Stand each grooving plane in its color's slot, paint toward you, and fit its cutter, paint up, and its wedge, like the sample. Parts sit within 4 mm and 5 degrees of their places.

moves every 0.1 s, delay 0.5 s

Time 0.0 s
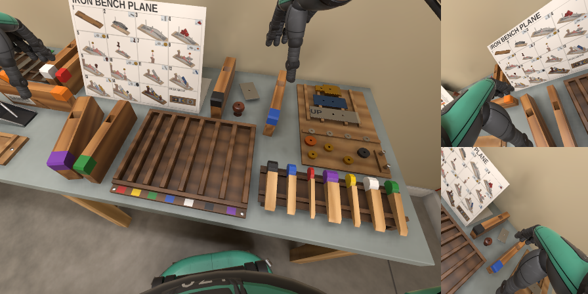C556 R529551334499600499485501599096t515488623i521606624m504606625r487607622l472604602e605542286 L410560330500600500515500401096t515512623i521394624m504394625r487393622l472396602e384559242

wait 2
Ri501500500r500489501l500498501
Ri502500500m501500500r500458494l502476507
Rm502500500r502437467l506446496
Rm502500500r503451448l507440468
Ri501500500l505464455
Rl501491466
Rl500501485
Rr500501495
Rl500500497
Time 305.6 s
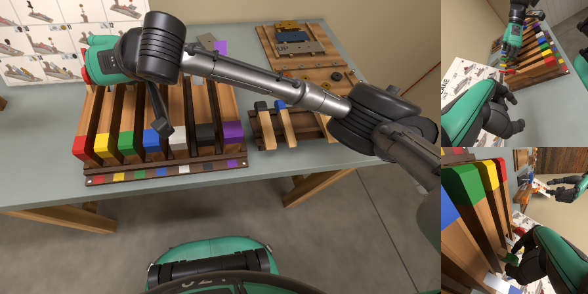C561 R452570329487567574401498484011t516528624i515566625m507544568r490541561l479539555e562560296 L389554306500600500412500453018t515476625i515430626m507457574r490460566l479461560e374532220

R554504500484500497500t500499500i500501500
R556507500485501497500
R556508499485501497500t500498500
R555508499485500497500
R556509500485500497500i500501500
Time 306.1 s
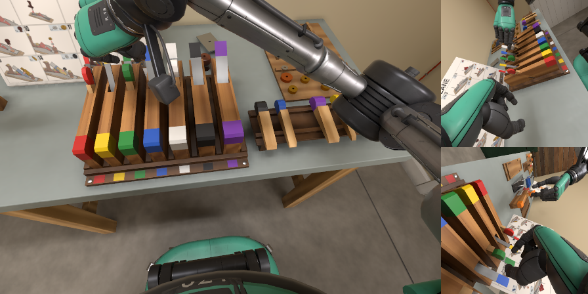C561 R460558325490581557401499484013t515527624i515567625m506543574r490540566l479539558e564553299 L389554306500600500412500453018t515476625i515430626m507457574r490460566l479461560e374532220

R556509500485500497500
R556509500485500497500t500499500i499502500
R556509500485500497500
R555511500485501497500t500498500
R549517500487501497500
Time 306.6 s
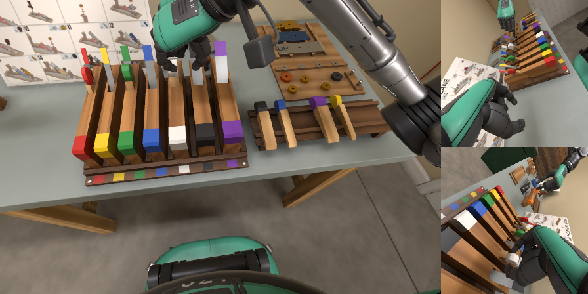C561 R487561324493594535401499485015t515525624i516568625m506543574r490540566l478539559e584555293 L389554306500600500412500453018t515476625i515430626m507457574r490460566l479461560e374532220

R540524500489500498500
R525528500493500498500
R510526500e507502491
R501516500
R500506499
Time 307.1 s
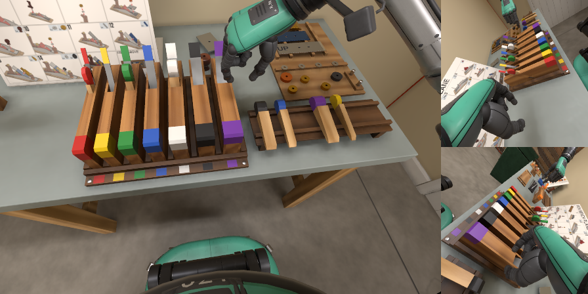C561 R515566323497599511401499485017t515524624i515570625m506543574r490540566l478539559e600554282 L389554306500600500412500453018t515476625i515430626m507457574r490460566l479461560e374532220

hold
hold
R500500500
hold
hold
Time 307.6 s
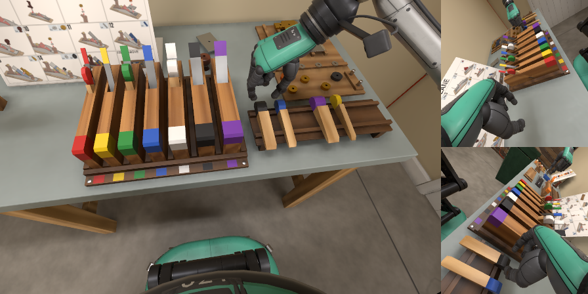C561 R526577323500600500401500485018t515523624i515570625m506543574r490540566l478539559e607554276 L389554306500600500412500453018t515476625i515430626m507457574r490460566l479461560e373532220

R500500500
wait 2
R500509500
R501518499
R502522499
R501519500
R500512500
hold
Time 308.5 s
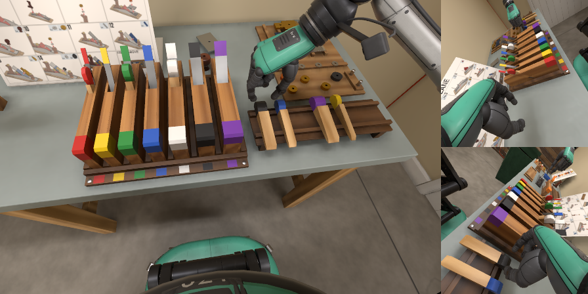C561 R526577323500600500401500485018t515523624i515570625m506543574r490540566l478539559e607554276 L389554306500600500412500453018t515476625i515430626m507457574r490460566l479461560e374532220

hold
Rt500502500i500498500
Rt500507500i500495500
Rt500504500
Rt500503501i500495500
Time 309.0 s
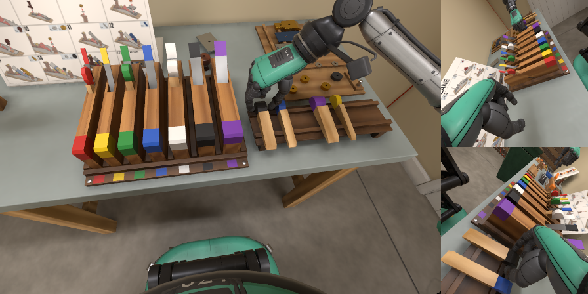C561 R526586323500600500401500485018t515523624i515570625m506543574r490540566l478539559e607557273 L389554306500600500412500453018t515476625i515430626m507457574r490460566l479461560e373532220

Rt500503501i500495500
Ri500498500
Rt500503499i500496499
Rt501510497i502489497m500500498r500500498l501500499
Rt501516494i502483494m501500497r500500497l501500497
Rt502517494i503483494m501500497
